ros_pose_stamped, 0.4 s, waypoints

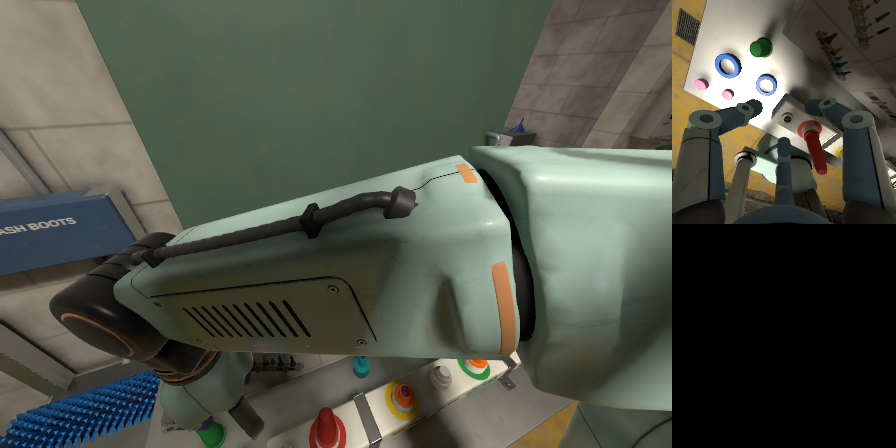R 233 274 177, 0 -1 -100, 10 -100 1, 56, tips 0 -36 146, 31 18 147, -31 18 147. Base. Camera 71 178 575, 77 -29 -56, -36 -93 0
pose: {position: {x: 0.2332, y: 0.2741, z: 0.1772}, orientation: {x: 0.999, y: 0.049, z: -0.001, w: 0.007}}
gripper: {position: 0.0559}
thumb: {thumb_x: 0.0000, thumb_y: -0.0360, thumb_z: 0.1464}
index: {index_x: 0.0309, index_y: 0.0178, index_z: 0.1470}
middle: {middle_x: -0.0312, middle_y: 0.0181, middle_z: 0.1467}
base: {forward: 0.0000, left: 0.0000, turn_left: 0.000}

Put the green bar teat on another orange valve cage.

pose: {position: {x: 0.2660, y: 0.3497, z: 0.1203}, orientation: {x: 0.999, y: 0.049, z: 0.001, w: 0.003}}
gripper: {position: 0.0560}
thumb: {thumb_x: 0.0000, thumb_y: -0.0361, thumb_z: 0.1464}
index: {index_x: 0.0311, index_y: 0.0179, index_z: 0.1470}
middle: {middle_x: -0.0312, middle_y: 0.0183, middle_z: 0.1466}
